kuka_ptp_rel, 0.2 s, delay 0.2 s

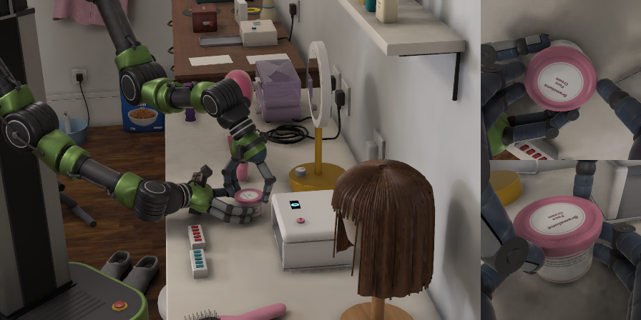R joints -15 26 47 85 -64 -4, 698 109 783, 74 62 -26, 65 -76 0, 57, tips 0 -38 145, 12 37 147, -12 36 146. L joints -11 30 74 -11 -67 -163, 703 114 820, -1 0 -100, 100 9 -1, 68, tips 0 43 145, 12 -41 147, -12 -42 147. Torso joints 558. Camera 1795 -1180 1665, -60 69 -41, 77 64 -3

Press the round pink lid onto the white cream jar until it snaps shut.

R: GRIP(42.2)
L: PTP_REL {A1 0.01, A2 0.04, A3 0.59, A4 0.06, A5 -0.62, A6 -0.14}
L: GRIP(57.9)
L: SET_thumb({thumb_x 0.0, thumb_y -1.1, thumb_z 0.0})
L: SET_index({index_x 0.0, index_y 10.4, index_z 0.0})
L: SET_middle({middle_x 0.0, middle_y 10.3, middle_z 0.0})
